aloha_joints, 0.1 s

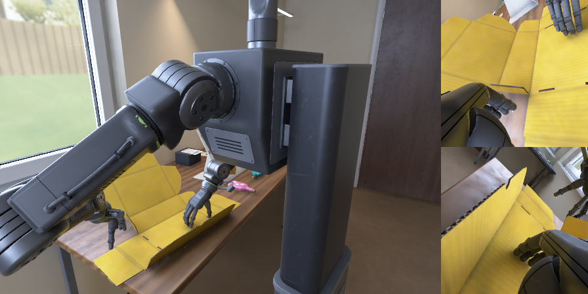R joints 55 42 -111 103 50 -19 -8, 341 -69 13, 7 1 -100, 9 100 2, 80, tips 13 -7 104, 18 85 105, 4 85 105, -11 86 102, -23 84 88. L joints 20 58 -54 105 60 -36 -15, 419 209 64, 1 0 -100, -63 78 -1, 79, tips 13 7 104, 18 -82 106, 3 -86 105, -10 -87 102, -23 -84 88. Torso joints 811. Base. Camera -269 504 552, 63 -72 -29, -75 -66 -1
[0.344, 1.011, -0.940, 1.836, 1.054, -0.628, -0.260, 0.98, 0.013, 0.007, 0.104, 0.018, -0.082, 0.106, 0.003, -0.086, 0.105, -0.010, -0.087, 0.102, -0.023, -0.084, 0.088, 0.964, 0.731, -1.939, 1.797, 0.872, -0.334, -0.142, 0.99, 0.013, -0.007, 0.104, 0.018, 0.085, 0.105, 0.004, 0.085, 0.105, -0.011, 0.086, 0.102, -0.023, 0.084, 0.088, 0.811, 0.000, 0.000, 0.000]

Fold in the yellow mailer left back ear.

[0.340, 0.934, -0.902, 1.859, 0.880, -0.687, -0.058, 0.98, 0.013, 0.007, 0.104, 0.018, -0.086, 0.105, 0.003, -0.086, 0.105, -0.010, -0.087, 0.102, -0.023, -0.085, 0.088, 0.960, 0.712, -1.953, 1.766, 0.884, -0.325, -0.151, 0.97, 0.013, -0.003, 0.105, 0.018, 0.085, 0.105, 0.004, 0.090, 0.106, -0.011, 0.086, 0.102, -0.024, 0.086, 0.087, 0.810, 0.000, 0.000, 0.000]
